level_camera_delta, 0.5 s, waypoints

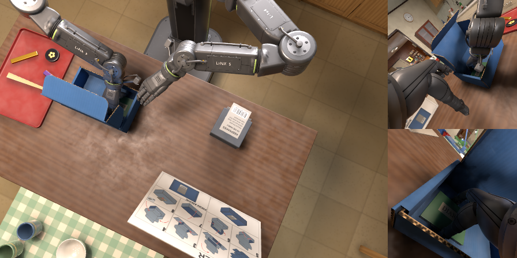R -288 1033 231, -1 100 0, -40 -1 -92, 77, tips 13 -6 105, 20 84 106, 5 84 105, -8 35 47, -18 35 43. L -135 871 244, -18 98 -11, 83 21 51, 81, tips 13 11 103, 18 -88 104, 4 -89 105, -10 -90 102, -24 -87 86. Base. Camera 1047, 1 99 13, 100 -1 0

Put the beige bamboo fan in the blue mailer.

R498434510500500500502t499501500i500501500m500503501r500500503l500499503 L500500500t500500500i501499499m500501500r500500500l500499499 B500500500
